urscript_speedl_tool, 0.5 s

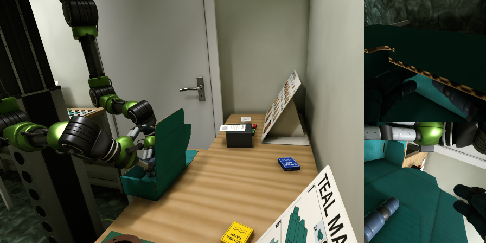R -131 273 641, 55 21 81, -22 -90 39, 73, tips 0 -44 146, 12 46 147, -12 46 147. L -156 420 714, -3 80 -60, 52 52 68, 19, tips 0 18 145, 12 -18 147, -12 -18 147. Base. Camera 1247, -4 31 95, 99 13 0

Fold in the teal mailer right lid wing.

speedl(in_tool([0.000, -0.001, 0.001, 0.00, 0.00, 0.00]), a=5) # right
rq_move(101) # right
set_thumb([0.000, -0.006, 0.000]) # right
set_index([0.000, 0.000, 0.000]) # right
set_middle([0.000, 0.000, 0.000]) # right
speedl(in_tool([-0.001, 0.001, 0.000, 0.00, 0.00, 0.00]), a=5) # left
rq_move(150) # left
set_thumb([0.000, 0.000, 0.000]) # left
set_index([0.000, 0.000, 0.000]) # left
set_middle([0.000, 0.000, 0.000]) # left
set_base([0.000, 0.000, 0.000])
